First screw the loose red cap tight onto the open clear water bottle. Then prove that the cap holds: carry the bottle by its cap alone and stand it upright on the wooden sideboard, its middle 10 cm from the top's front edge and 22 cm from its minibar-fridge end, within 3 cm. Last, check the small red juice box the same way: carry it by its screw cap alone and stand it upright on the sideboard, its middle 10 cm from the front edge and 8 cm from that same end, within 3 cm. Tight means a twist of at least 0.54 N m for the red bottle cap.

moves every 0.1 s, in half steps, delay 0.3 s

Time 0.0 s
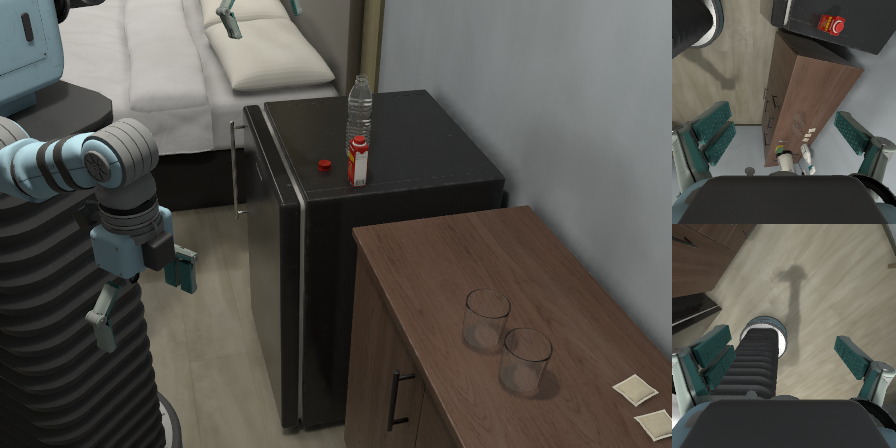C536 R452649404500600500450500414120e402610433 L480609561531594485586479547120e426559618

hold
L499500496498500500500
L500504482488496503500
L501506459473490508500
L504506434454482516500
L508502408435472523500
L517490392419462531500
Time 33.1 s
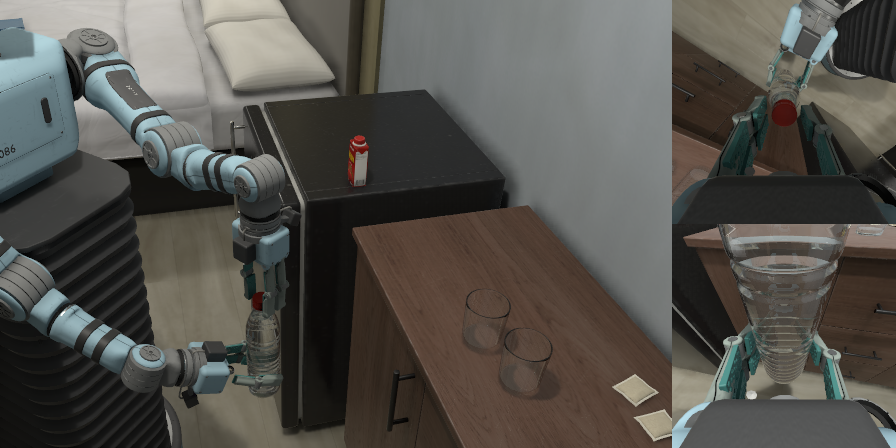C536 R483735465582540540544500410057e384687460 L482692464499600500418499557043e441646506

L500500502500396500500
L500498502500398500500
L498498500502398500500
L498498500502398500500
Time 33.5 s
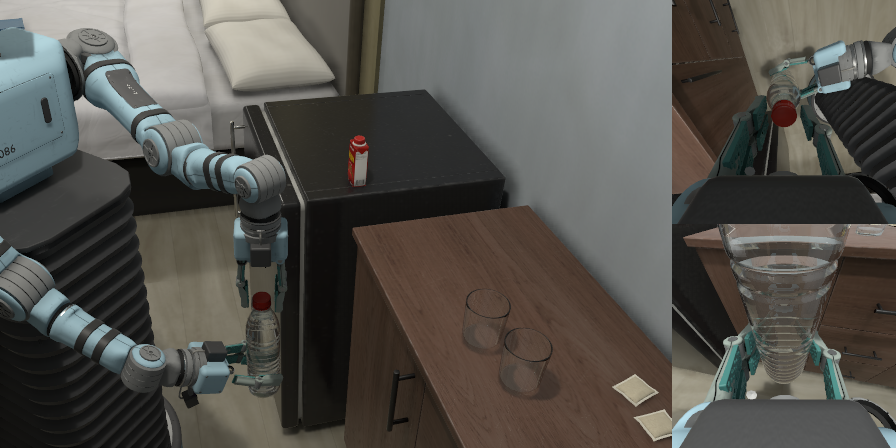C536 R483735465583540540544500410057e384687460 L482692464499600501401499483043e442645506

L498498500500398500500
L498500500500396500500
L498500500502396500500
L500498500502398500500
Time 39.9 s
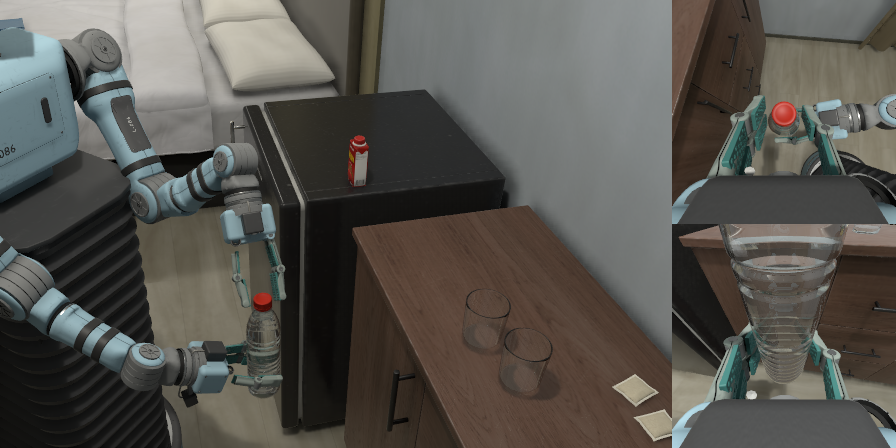C536 R483735465583540539542501409056e383687461 L482692466522575437406499466046e427684525

hold
L498500500
hold
L498500500500500500470
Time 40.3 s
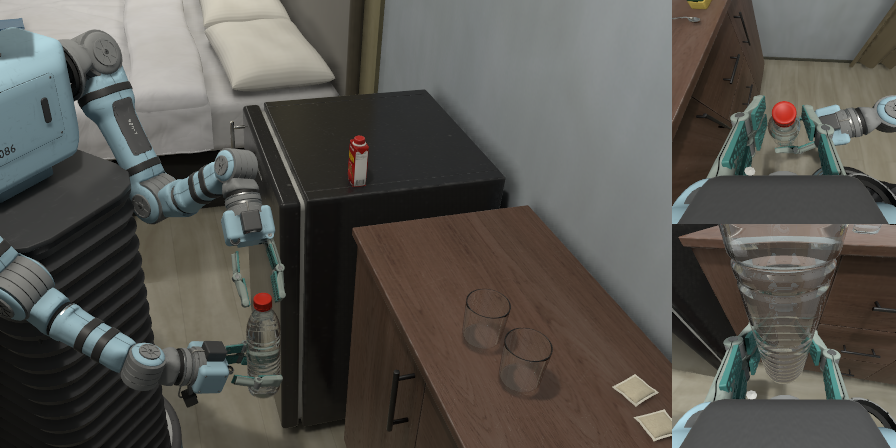C536 R483735465583540538542501409056e383687461 L482693467523565427405499469046e425689533

hold
hold
hold
hold
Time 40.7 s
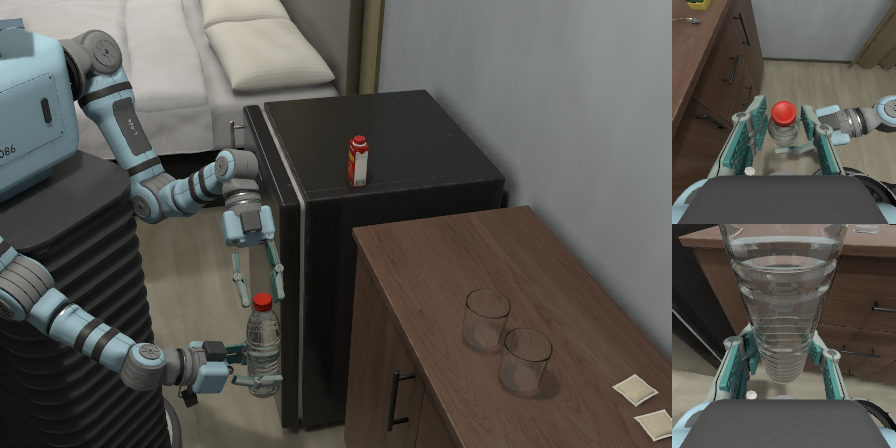C536 R483735465583540538542501409056e383687461 L482693466523565427405499469038e425689533

hold
hold
hold
R500496500500500500533
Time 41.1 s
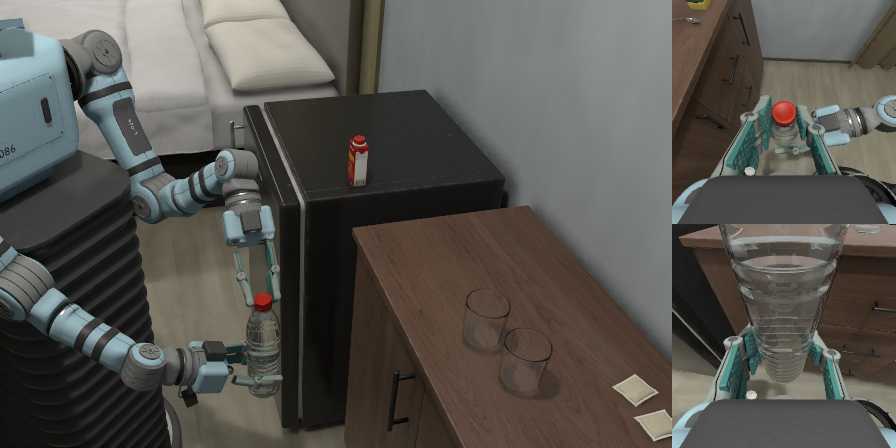C536 R483735465583540539542501409056e383687461 L482693467523565427405499469030e425689533

hold
R498500500
hold
hold
hold
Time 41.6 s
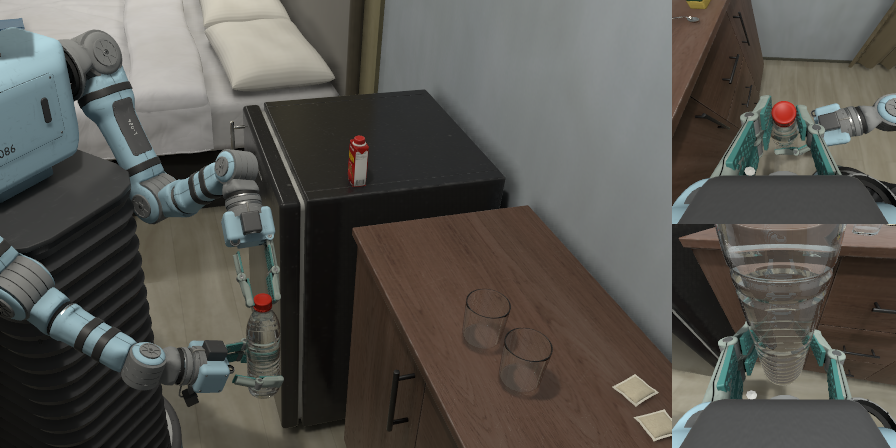C536 R483735464583540539542501409064e383687461 L482693467523565427405499469030e425689533

R491498498 L503488503500498500500
R479496490498502502500 L512470510500496500500
R466492485497504507500 L522450516500492500500
R457492483496504509500 L532428524500488498500
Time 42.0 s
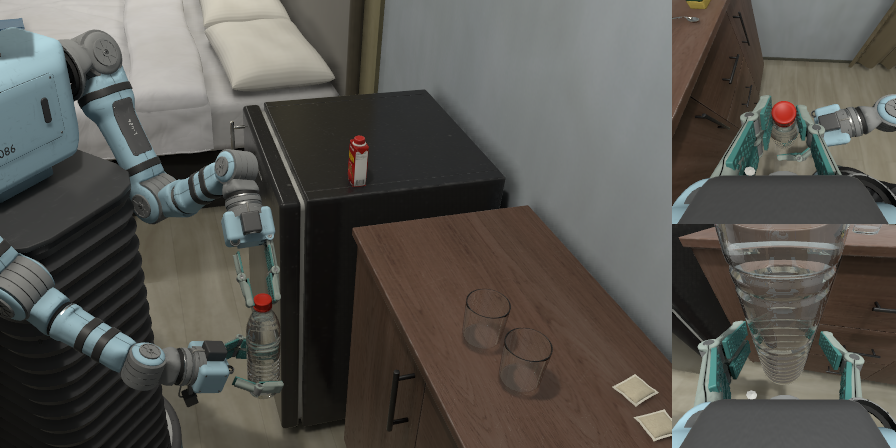C536 R483735465583540539542501409089e383687461 L482693466523565427405499469030e425689533

R450492478496504509500 L541412528500486498500
R448492479496504509500 L546406531498484498500
R448492479496504509500 L553408535498480498500
R450492478496504509500 L563418541500476498500
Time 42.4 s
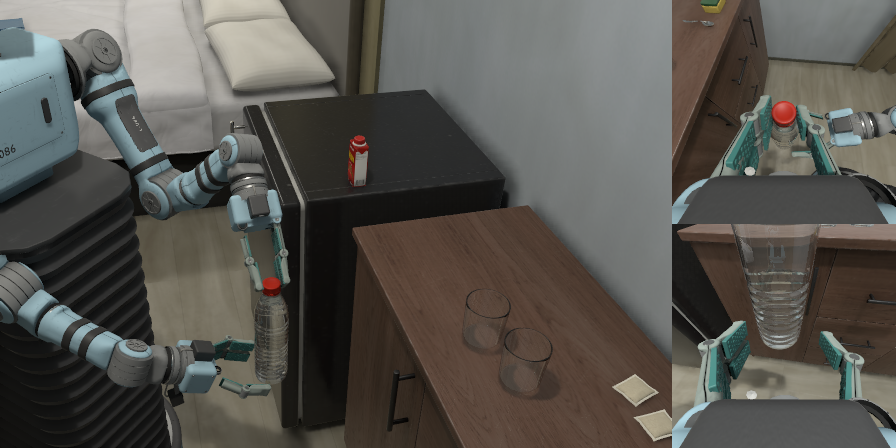C536 R477734461582545536540501408089e376692464 L486684470527565429407499464030e431685533

R454492480498504509500 L574434547499472496500
R464494486497502507500 L584456553499470496500
R477496491499500504500 L589476558499466496500
L592488561500464498500
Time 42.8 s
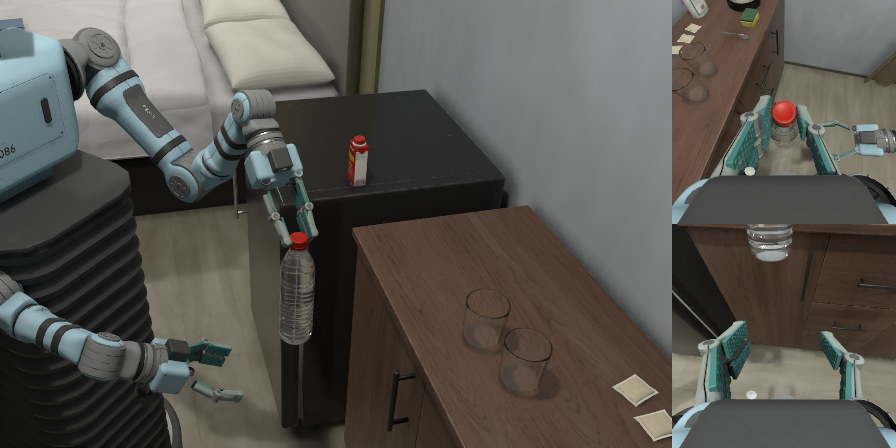C536 R465732456580552531536500407089e366697466 L498665477536565434413499451030e445675535

R498500500500500500500 L592494561499464496500
L592498563501462496500
L590496562501462496500
L587494560501464496500
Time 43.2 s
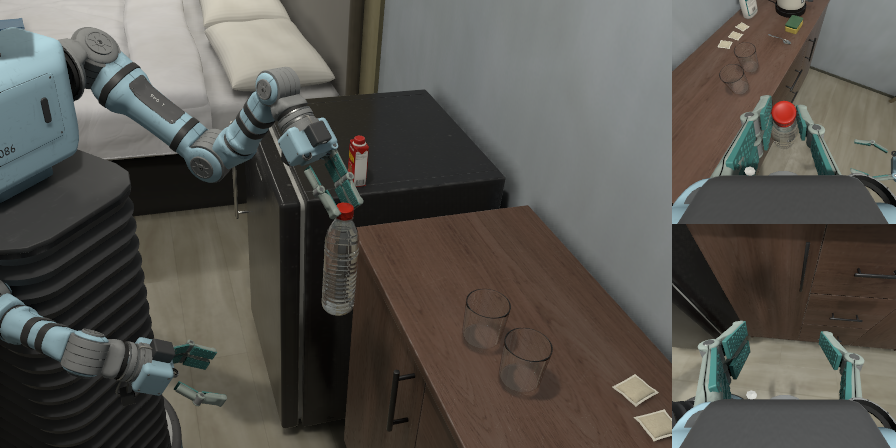C536 R460732454578555530535501406089e362698466 L517659489550565443426499433030e454667541

L585498561502464498500
L581504558502466498500
L571510552501468496500
L561518544501472496500
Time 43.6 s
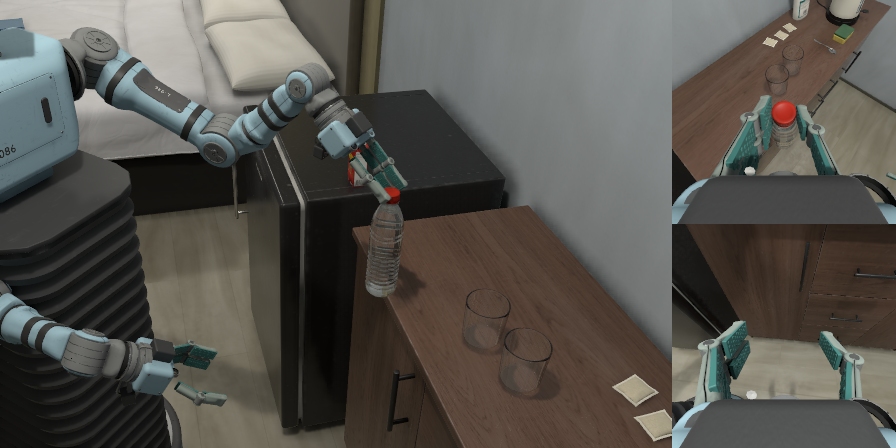C536 R460732454578555529535500406089e362698466 L538659502564565459446499416030e459660545

L547520537501478496500
L535516527499482496500
L522510518500488498500
hold
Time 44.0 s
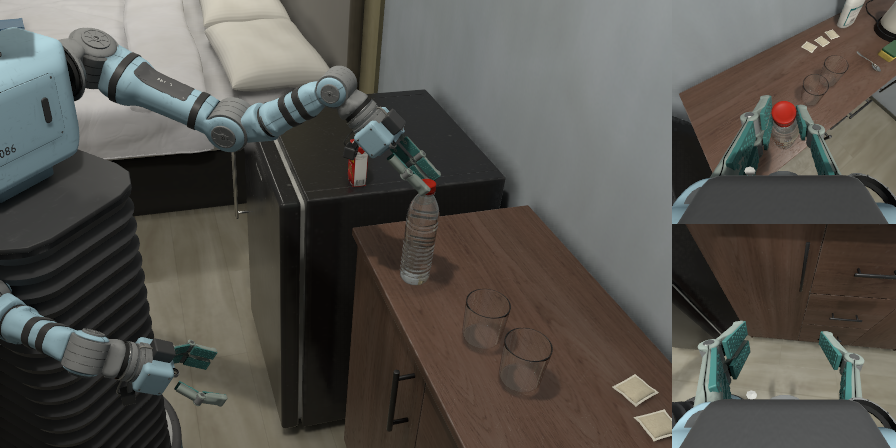C536 R460732454578555529535500406089e362698466 L554663513572565474466500406030e462652545

L498498502
hold
hold
hold
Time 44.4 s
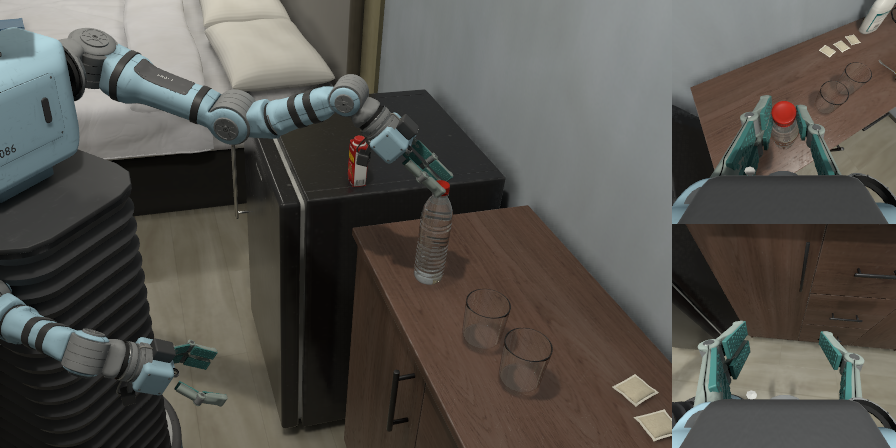C536 R460732454578555529535500406089e362698466 L560666517574564481475500403030e463649545

L498500498
L498504498
L498508500
L498508500
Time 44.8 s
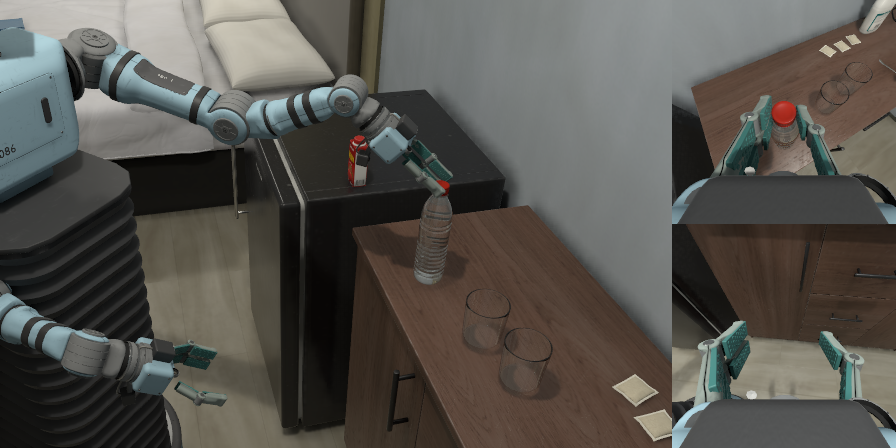C536 R460732454578555530535500406089e362698466 L560666517574564481475500403030e463649545

L496506501
L496506501
L496508501
L498496500
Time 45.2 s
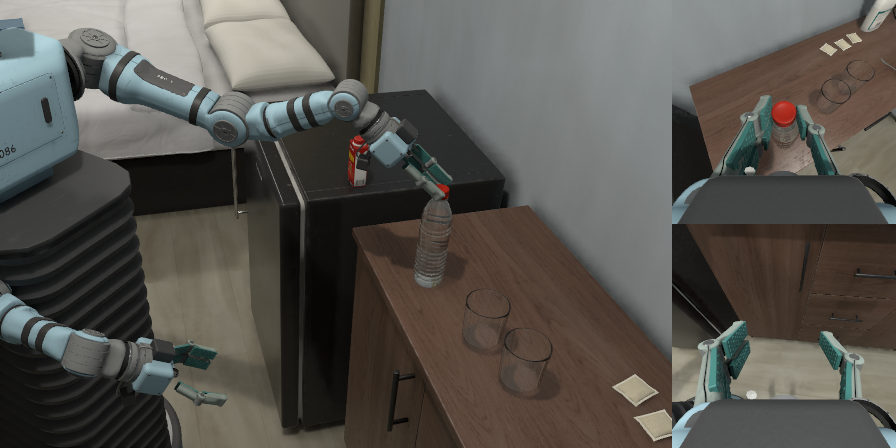C536 R460732454578555530535500406089e362698466 L560668517574564481475500403030e463650545

hold
hold
hold
hold
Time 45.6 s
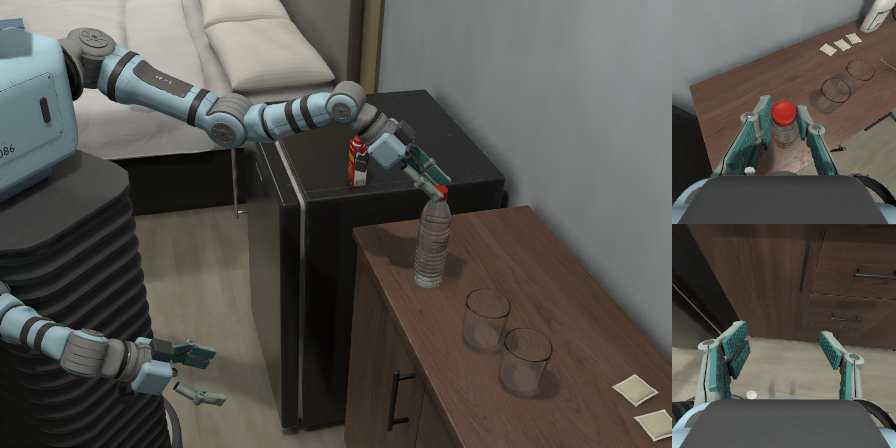C536 R460731454578555530535500406089e362698466 L560669517574564481475500403030e463651545

hold
L498498500500500498519
hold
hold
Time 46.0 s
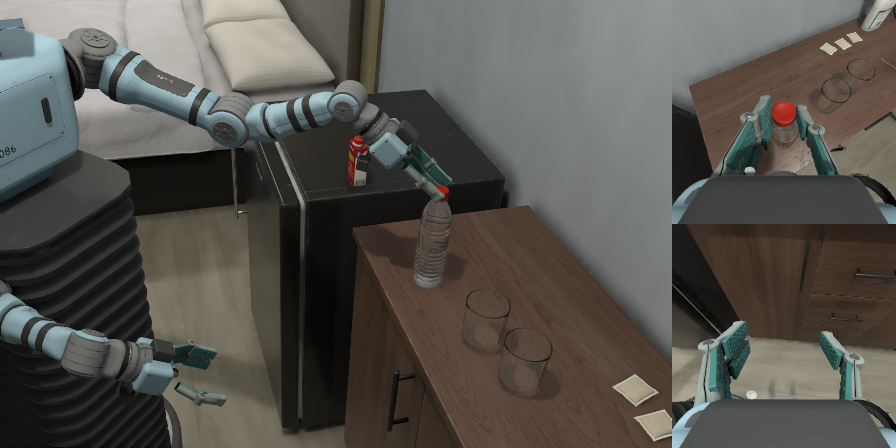C536 R460732454578555530535500406089e362698466 L560669517574564481475500403030e463650545

hold
hold
hold
L494494501500498502500
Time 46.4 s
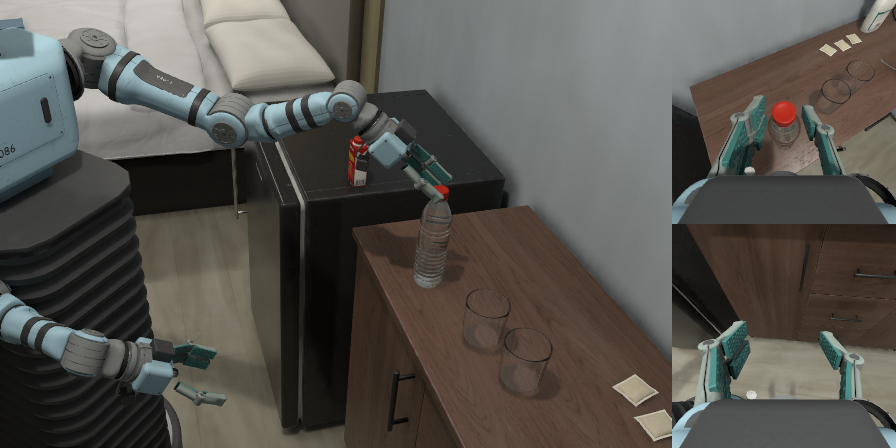C536 R460732454578555530535500406089e362698466 L560668517575564481475500403050e463651545

L480482504
L464472514500496502500
L450466534501492504500
L447476555500488508500
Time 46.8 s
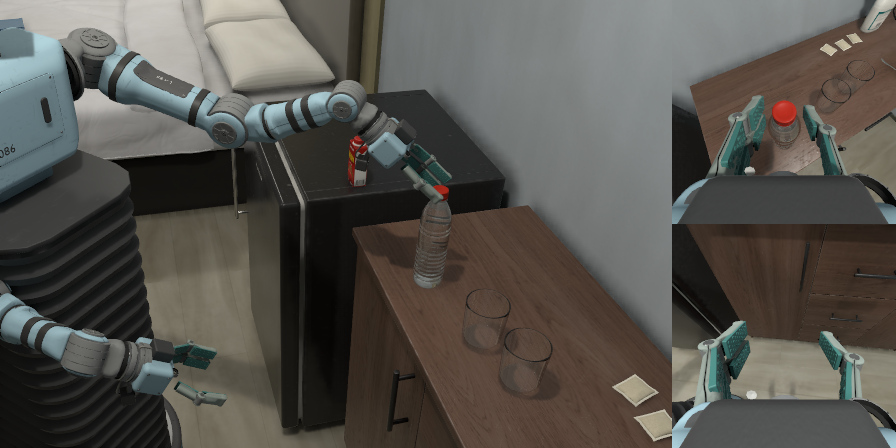C536 R460732454578555530535500406089e362698466 L560668517574564481475500403050e463651545

L454496578499484513500
L466510594499482515500
L469516599501482514500
L469516601502482516500
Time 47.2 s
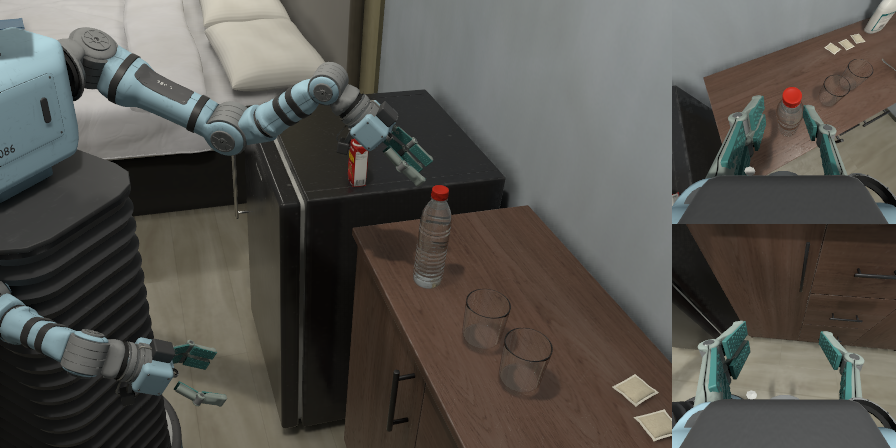C536 R460732454578555530535501406089e362698466 L551662522574565485480500402050e461658550

L469516599500482516500
L467516600499480515500
L465516600501480514500
L467516600501480514500
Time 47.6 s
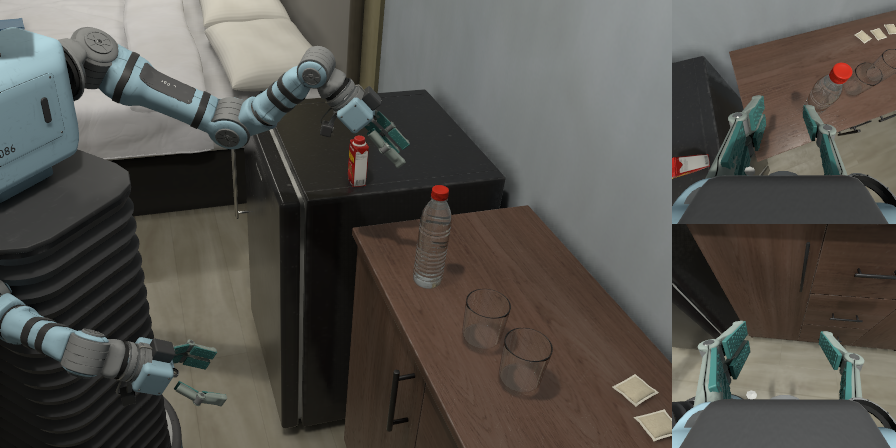C536 R460732454578555530535501406089e362698466 L542664545569572494494498400050e460661565

L467518600499480515500
L466518602499480515500
L466518602501482514500
L468518595501482514500
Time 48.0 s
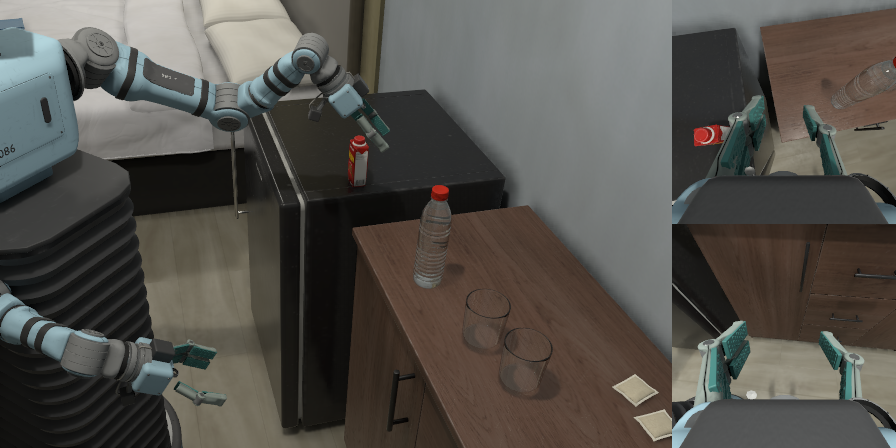C536 R460732454578555530535501406089e362698466 L536667563563577502506498400050e456660582

L470522585501484512500
L475522569500488510500
L481518551500492508500
L489512531501494504500
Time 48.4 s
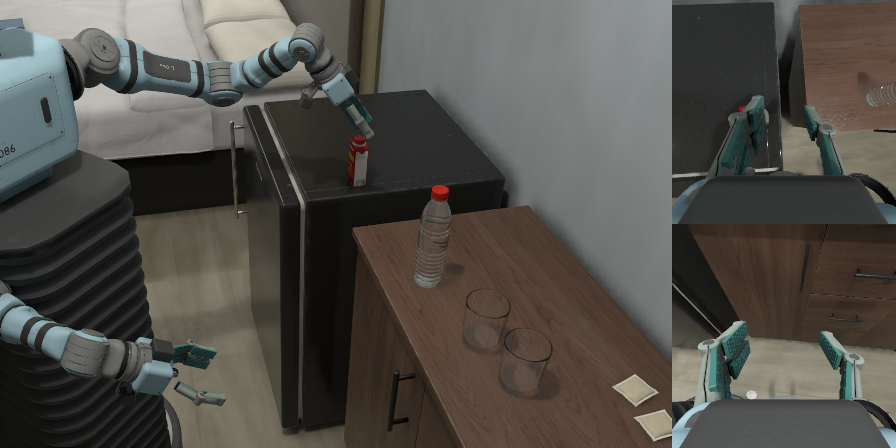C536 R460732454578555530535500406089e362698466 L529671585555583510520498402050e450654600

hold
L497500503
L498500500500500502500
hold
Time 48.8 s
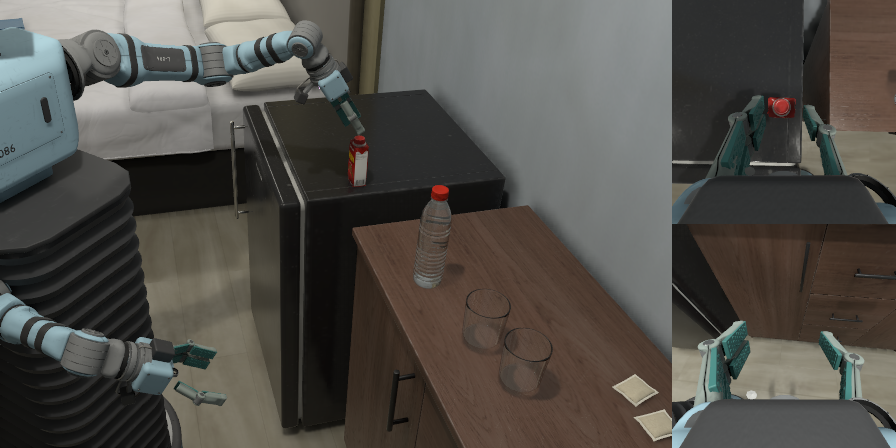C536 R460731454578555530535500406089e362698466 L525676598549586514528499404050e444649610

hold
hold
L500498498
L502504500500500500495
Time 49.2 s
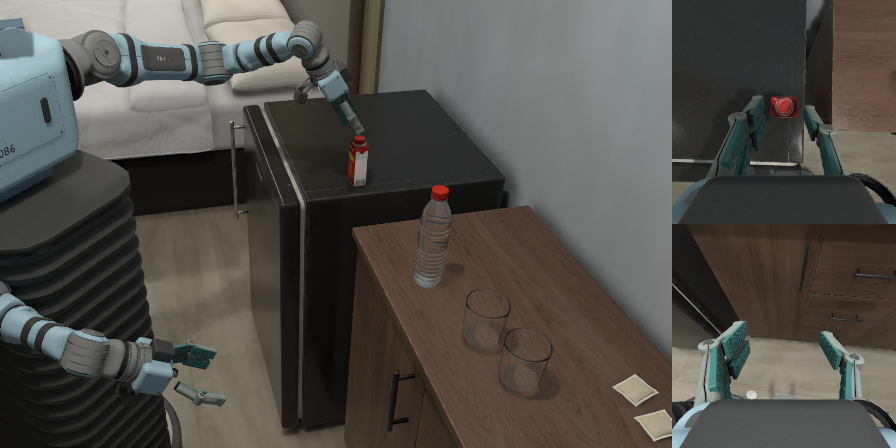C536 R460732454578555530535500406089e362698466 L524676599548586515529500404050e444648610

L508516500
L513524503500500500492
L513526505
L513524503
L511518502
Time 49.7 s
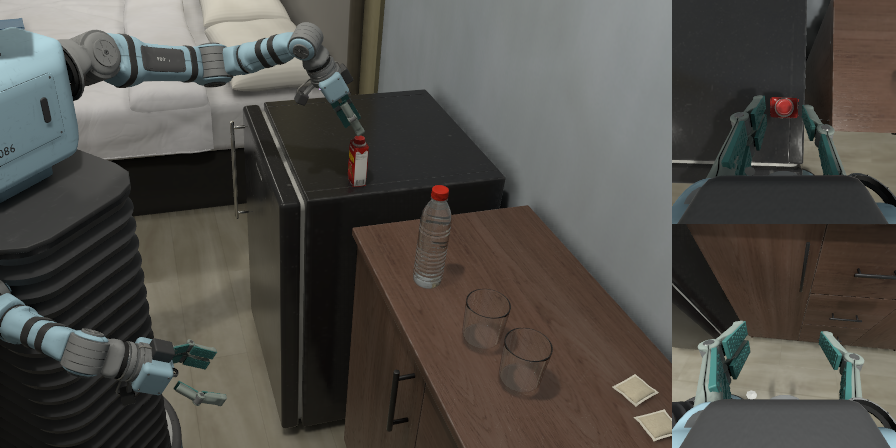C536 R460732454578555530535500406089e362698466 L525677599548586515529500404047e445650609

L506512501
L502506502
hold
hold
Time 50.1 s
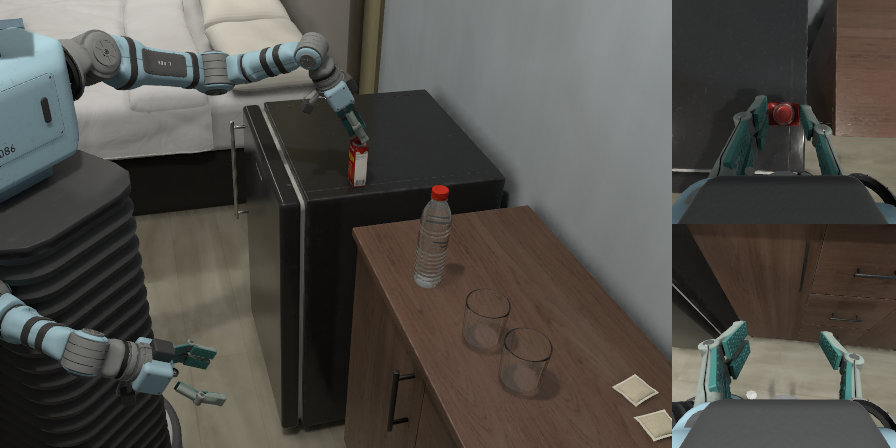C536 R460732454578555529535500406089e362698466 L528682600548587514529500404042e446653606

L500498500500500500473
hold
hold
hold
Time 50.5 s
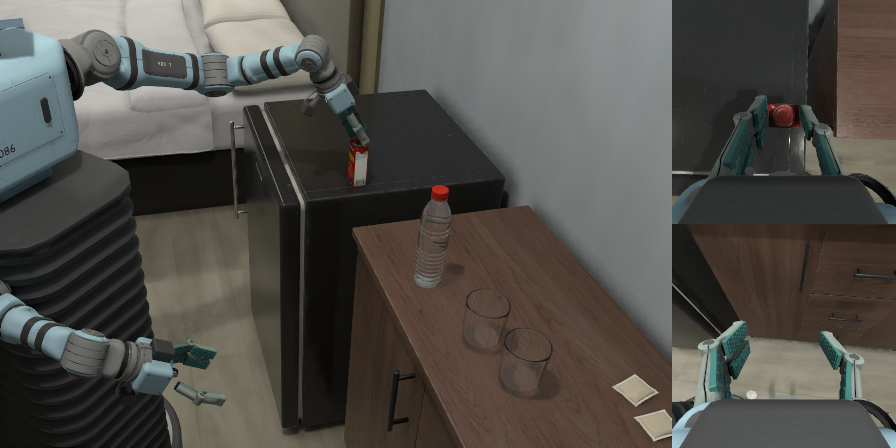C536 R460732454578555530535500406089e362698466 L528684600548586515529500404042e446653606

hold
hold
L500494500
L500482500
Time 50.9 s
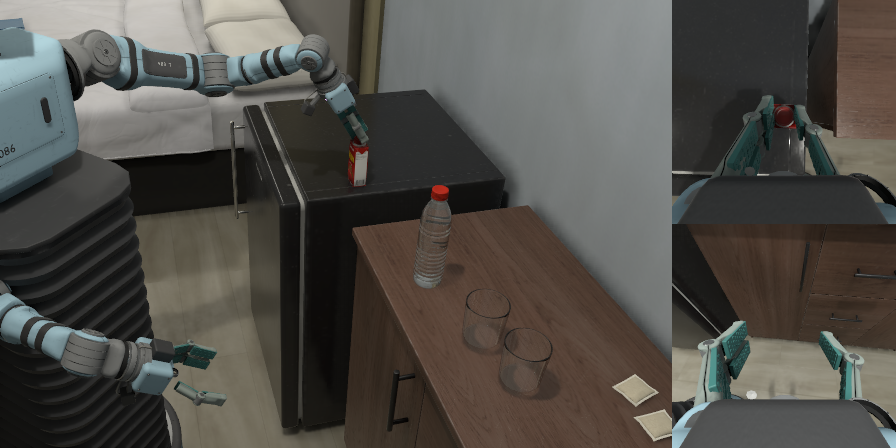C536 R460732454578555530535500406089e362698466 L528684600548586515529500404026e446653606

L498470500
L498468498
L498474498
hold
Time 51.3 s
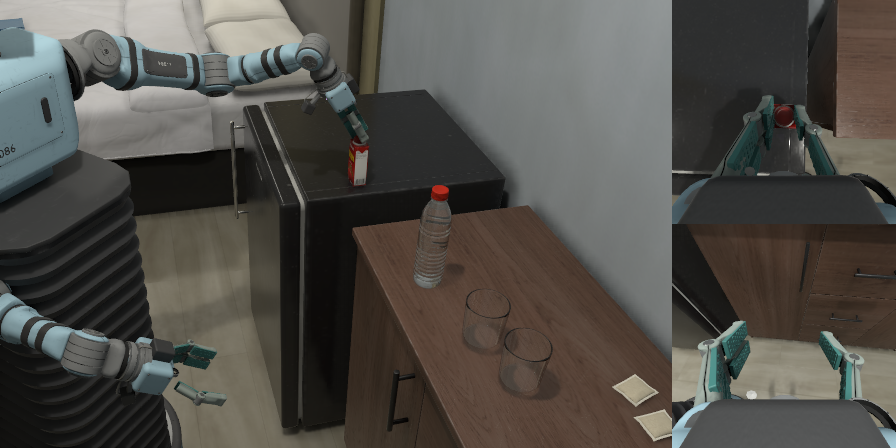C536 R460732454578555529535500406089e362698466 L528683600548587515529500404026e446653606

hold
L500498500
hold
hold
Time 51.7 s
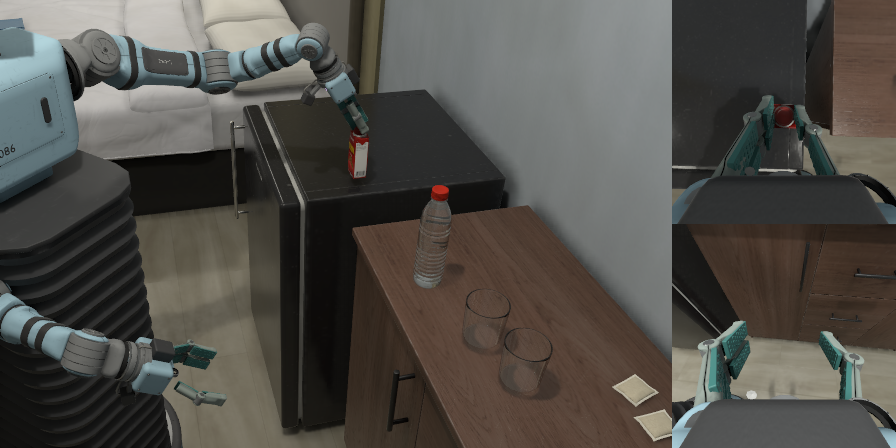C536 R460732454578555529535500406089e362698466 L528677600548587515529500404026e447651605

L504498489500502500500
L514498470500506500500
L527500447500510498500
L537500426500514498500
L543500410502516498500
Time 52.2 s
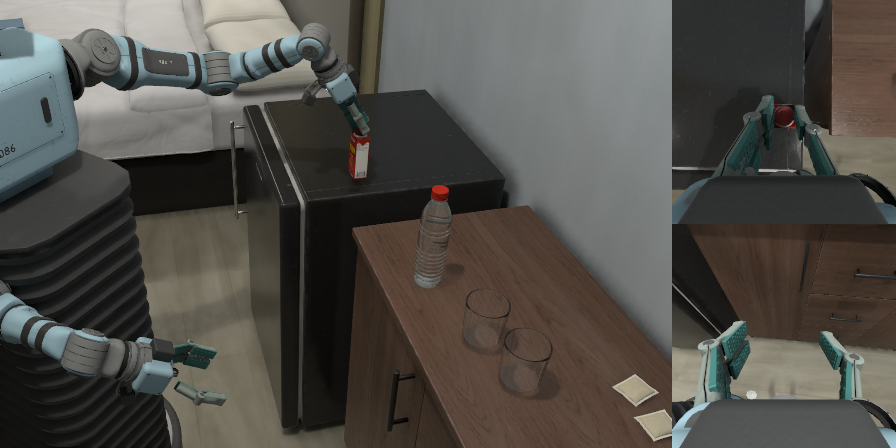C536 R460731454578555529535500406089e362698466 L529677599548587514528500404026e448652604

L546498404502518498500
L546498404500518498500
L546498404499520496500
L543506410499518496500
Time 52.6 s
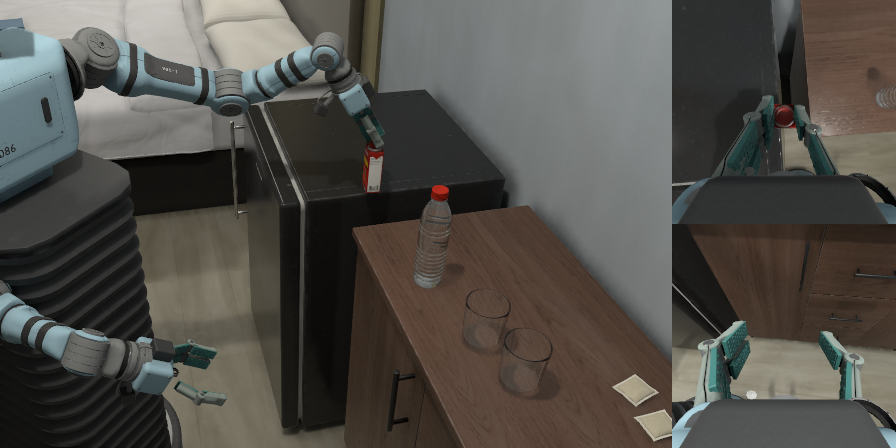C536 R460732454578555529535500406089e362698466 L538678582549587509517500402026e456656589

L539518417499516496500
L532526433499514496500
L527534445500512498500
L519534459500510498500
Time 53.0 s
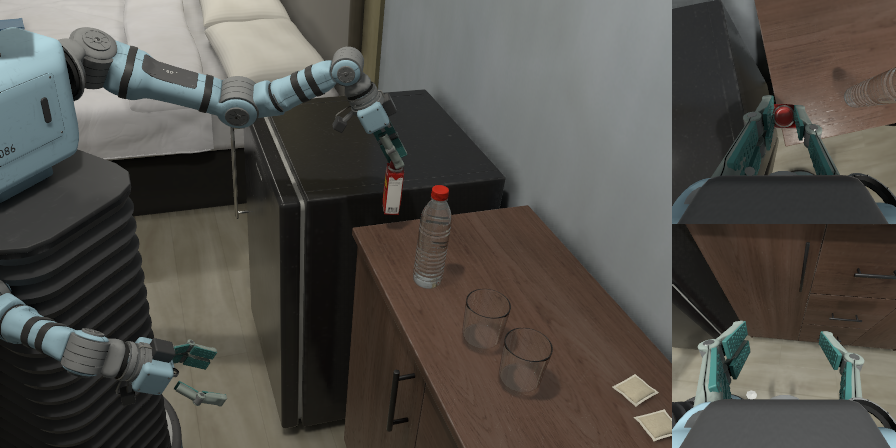C536 R460732454578555529535500406089e362698466 L547680563549587502504500400026e463653570

L512528471500506498500
L506518482500504498500
hold
hold
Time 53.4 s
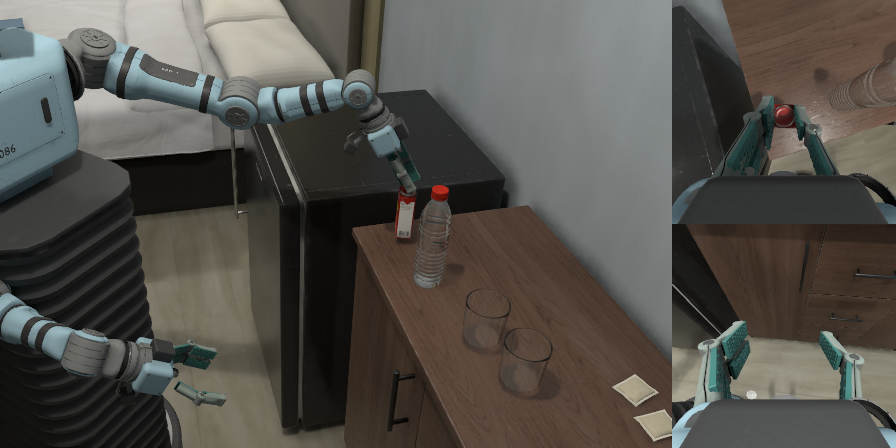C536 R460732454578555529535500406089e362698466 L553687552550587498495500400026e465648560

hold
hold
L500502500
L500506500
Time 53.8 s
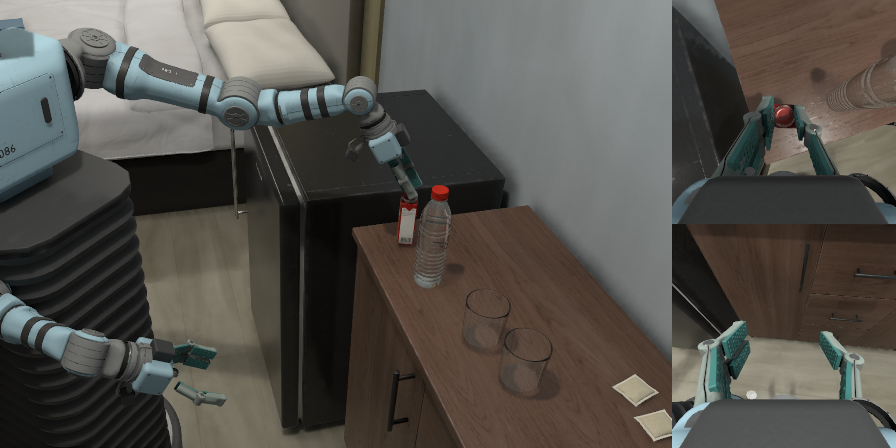C536 R460732454578555530535500406089e362698466 L553689550550586497494500400026e465648558

L500508500
L500508500
L498510498
L498498500
hold
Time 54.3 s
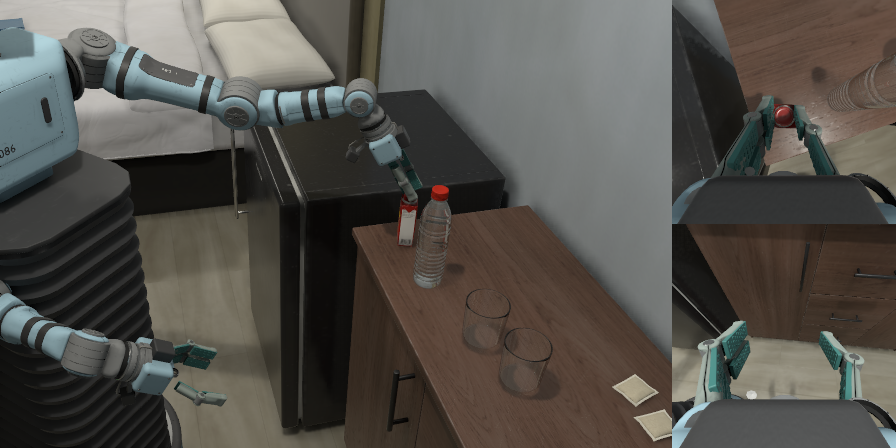C536 R460732454578555530535500406089e362698466 L554690550550586497494500400026e465648558

hold
hold
hold
hold
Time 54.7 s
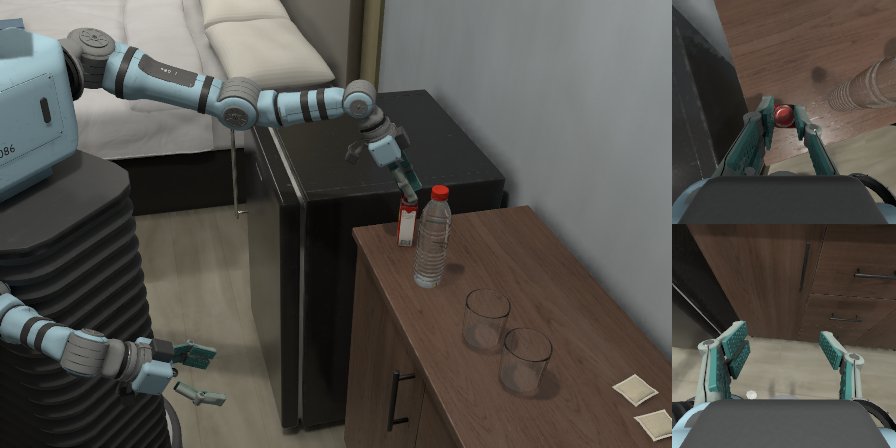C536 R460732454578555530535500406089e362698466 L553691551550586497494500400026e465648558

L500498498500500500522
hold
hold
hold
hold
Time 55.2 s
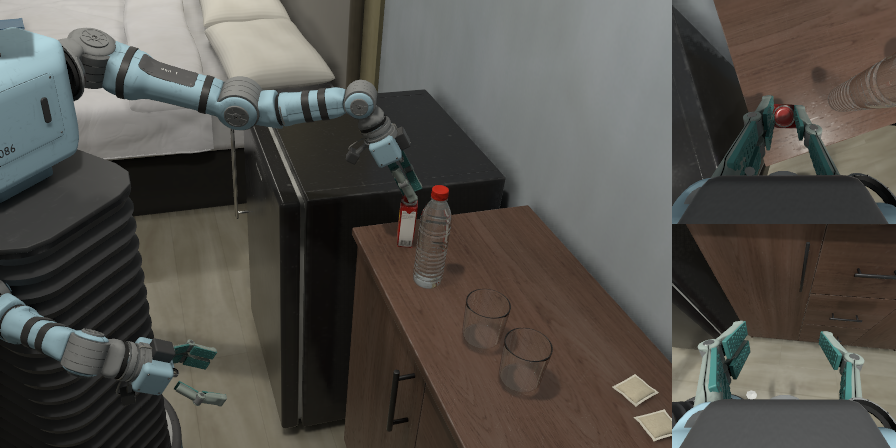C536 R460732454578555530535500406089e362698466 L554691550550586497494500400029e465648558

L494490501
L484476502500500500506
L470460503501500494500
L454448504499500488514
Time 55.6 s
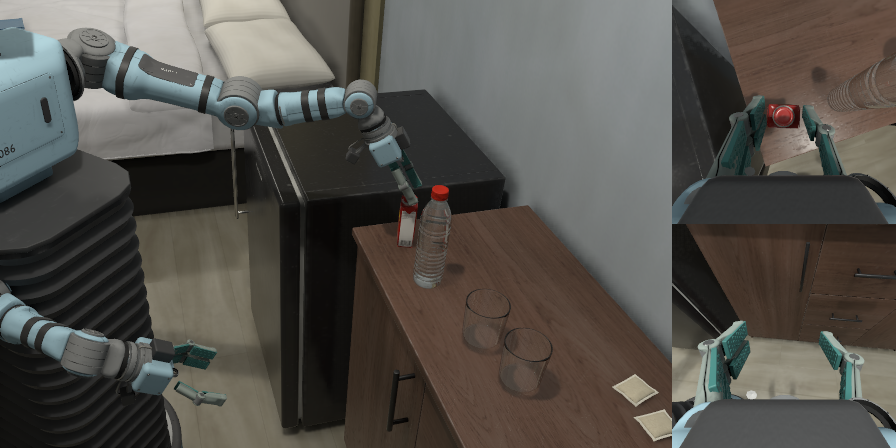C536 R460732454578555530535500406089e362698466 L554691550550586497494500400048e465648558

L442446505498500482500
L436454506498500474514
L437464504498500472500
L443468503498502474506
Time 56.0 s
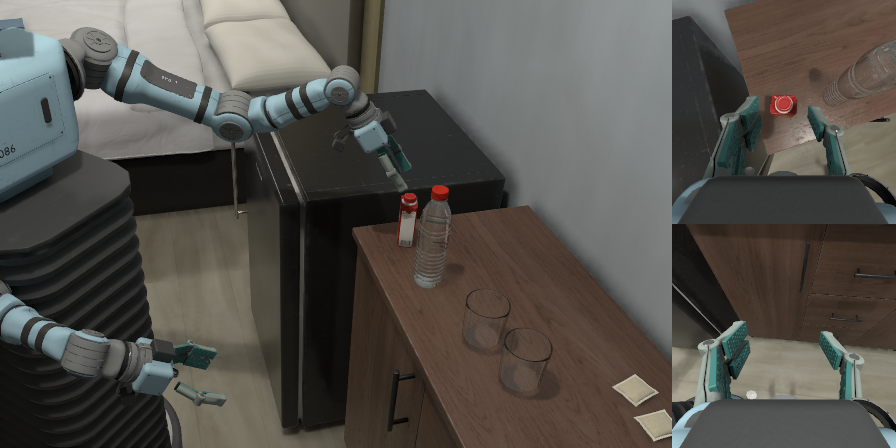C536 R460732454578555530535501406089e362698466 L546681551557582497495500400066e461658564

L455474502498502480500
L467482501497502486500
L482490500498500492500
hold
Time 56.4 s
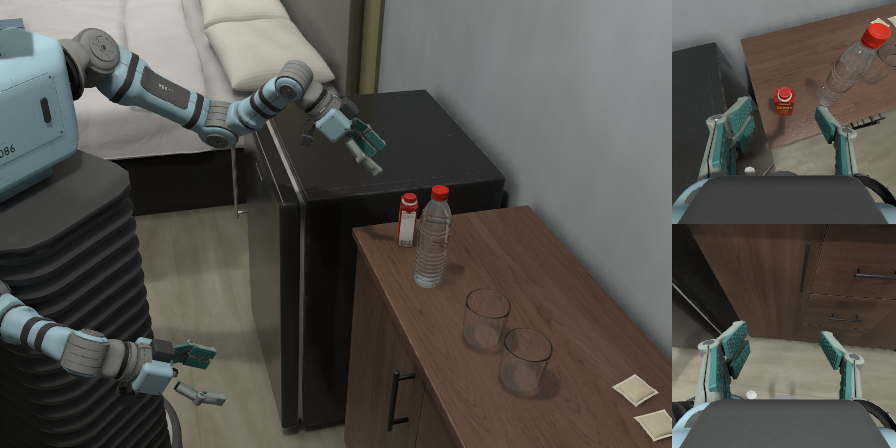C536 R460732454578555530535501406089e362698466 L532672552573568497495501400080e452670578

L500500498
hold
hold
hold
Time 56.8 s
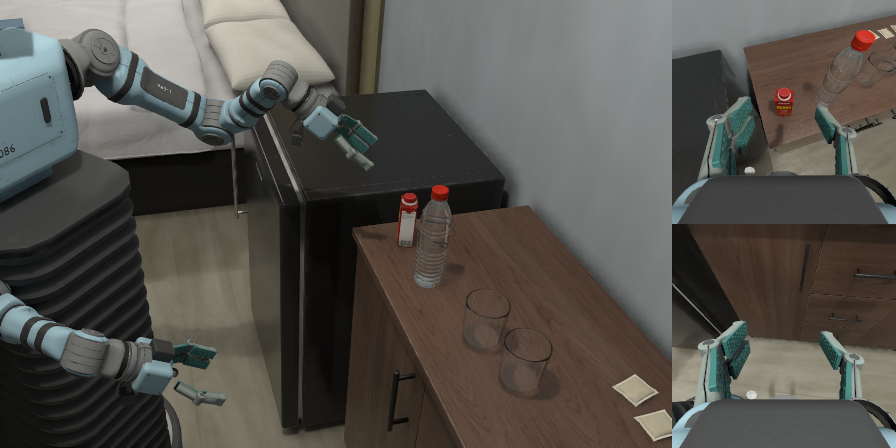C536 R460732454578555530535500406089e362698466 L529670552577564496495500400080e449672583

hold
hold
hold
hold
